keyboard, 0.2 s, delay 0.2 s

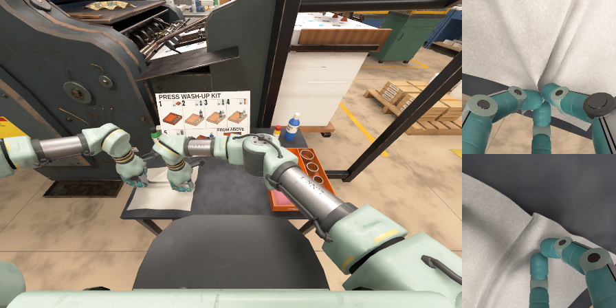R -186 582 328, 1 100 -3, -3 -3 -100, 54, tips 0 -85 146, 8 5 147, -8 5 147. L -364 563 341, 0 100 -4, 85 -2 -53, 3, tips 0 12 147, 3 -4 142, -12 -3 147. Base. Head 0 48. Camera 600, 0 75 66, 100 0 0

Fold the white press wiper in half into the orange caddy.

R> r4 w3 k1 z3 L> x3
